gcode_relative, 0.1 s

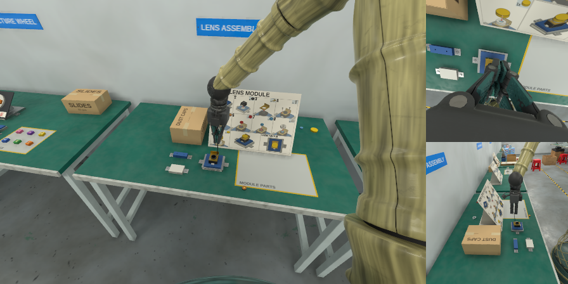R 747 -201 143, 0 0 -100, -52 -85 0, 2. Base. Camera 132 -22 667, 73 -19 -65, -25 -97 0

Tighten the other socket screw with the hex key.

G91 G1 X-1.5 Y-1.3 Z0.0 A0.0 B-0.1 C-12.1 S0.4
